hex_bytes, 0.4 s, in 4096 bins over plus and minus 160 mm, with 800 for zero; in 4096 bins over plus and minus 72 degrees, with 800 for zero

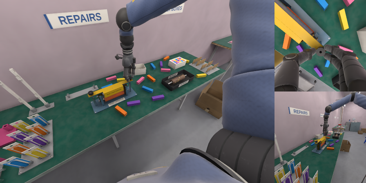R -59 453 600, 0 100 0, 32 0 95, 24, tips 0 -25 177, 15 21 178, -15 22 178. Base. Camera 1369, 0 71 71, 100 0 0

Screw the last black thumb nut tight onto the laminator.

7F88008017F480278CF718008E37C580073C7D88007487D8800800800
